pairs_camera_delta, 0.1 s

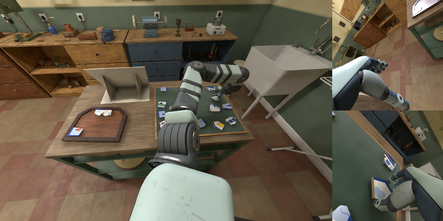R 351 -90 765, 0 64 77, 19 -76 62, 27, tips 13 12 104, 13 66 105, 5 37 53, -8 35 47. L -459 449 8, -1 64 77, 70 55 -45, 81, tips 13 10 103, 18 -89 104, 3 -90 105, -11 -90 102. Base. Head -75 50. Camera 567, 0 -64 -77

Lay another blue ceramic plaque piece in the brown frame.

R: position x=-26 y=-21 z=-16 rotation rx=+0.2 ry=+0.4 rz=+1.0 grip=-15 thumb thumb_x=+1 thumb_y=+12 thumb_z=-2 index index_x=+1 index_y=-12 index_z=-2 middle middle_x=+0 middle_y=+0 middle_z=+0 ring ring_x=+0 ring_y=+0 ring_z=+0 | L: position x=+0 y=+0 z=+0 rotation rx=+0.0 ry=+0.0 rz=+0.0 | base forward=+0 left=+0 turn_left=+0.0
